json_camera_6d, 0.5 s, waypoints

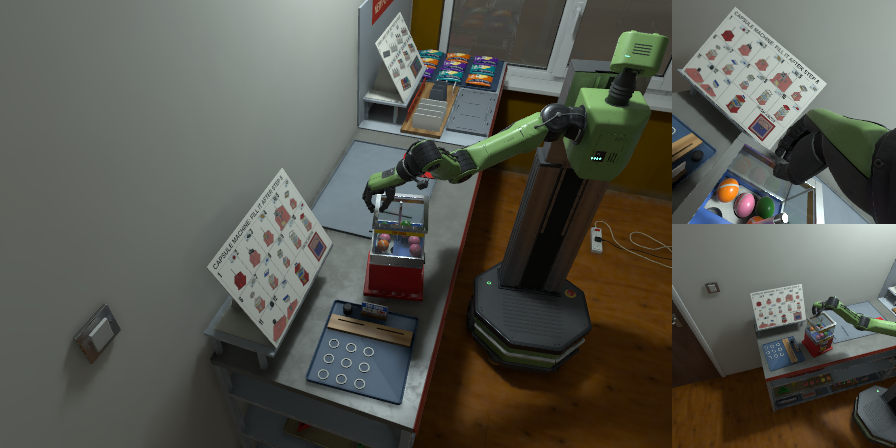R 120 -48 1399, -9 72 68, -98 -17 5, 10, tips 15 34 125, 23 59 125, 7 59 126, -10 42 57. Base. Camera 1210, -2 -74 -67
{"arm": {"position": [0.120, -0.048, 1.399], "rotation": [-0.153, 0.669, -0.727, -0.984, -0.168, 0.052], "gripper": 0.010, "thumb": [0.015, 0.034, 0.125], "index": [0.023, 0.059, 0.125], "middle": [0.007, 0.059, 0.126], "ring": [-0.010, 0.042, 0.057]}, "base": [0.000, 0.000, 0.000]}

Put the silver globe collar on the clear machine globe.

{"arm": {"position": [0.120, -0.047, 1.400], "rotation": [-0.152, 0.669, -0.728, -0.984, -0.168, 0.052], "gripper": 0.013, "thumb": [0.015, 0.032, 0.125], "index": [0.024, 0.061, 0.125], "middle": [0.006, 0.061, 0.125], "ring": [-0.010, 0.042, 0.057]}, "base": [0.000, 0.000, 0.000]}
